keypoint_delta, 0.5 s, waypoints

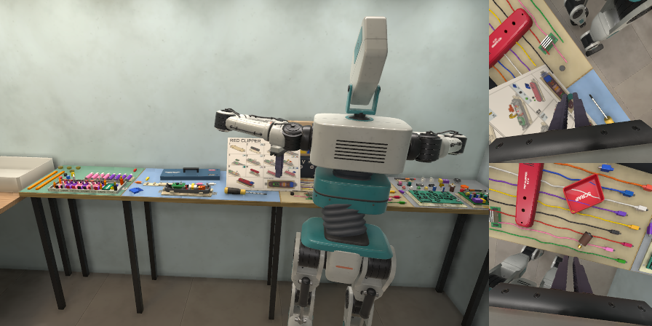R 618 614 1351, 0 100 0, 100 0 6, 12. L 191 608 1452, 2 100 1, -52 2 -85, 13. Base. Camera 712, 1 35 94, 100 -2 0

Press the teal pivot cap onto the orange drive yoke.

R500499500500501501500500501 L466498485499499510494501481 B500500500
